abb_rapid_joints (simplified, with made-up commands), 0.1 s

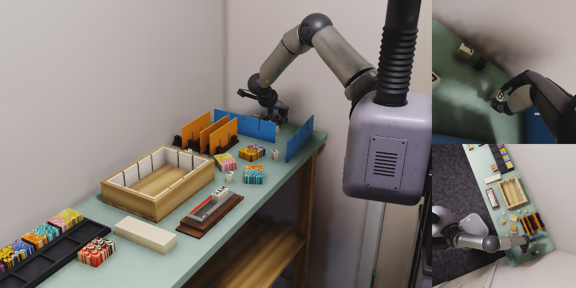R joints 133 36 -19 84 119 54 -53, 388 -532 26, 0 0 -100, -54 -84 0, 13, tips 13 21 104, 13 56 105, 5 37 62, -9 34 55. Torso joints 694. Base. Camera 86 1042 734, 28 -85 -44, -95 -31 -1
MoveAbsJ [132.6,36.3,-18.8,83.8,119.1,54.0,-52.9], v10, fine, tool0;
g_MoveTo 13.2;
Set_thumb [12.8,20.8,104.4];
Set_index [12.8,56.2,105.3];
Set_middle [4.8,36.9,62.1];
Set_ring [-8.7,33.8,55.4];
Set_torso [694.1];
Set_base [0.0,0.0,0.0];

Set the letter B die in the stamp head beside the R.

MoveAbsJ [133.2,36.3,-19.0,84.0,119.1,54.2,-53.1], v30, fine, tool0;
g_MoveTo 7.4;
Set_thumb [12.8,24.8,104.4];
Set_index [12.8,51.3,105.3];
Set_middle [4.7,37.0,62.1];
Set_ring [-8.7,33.8,55.5];
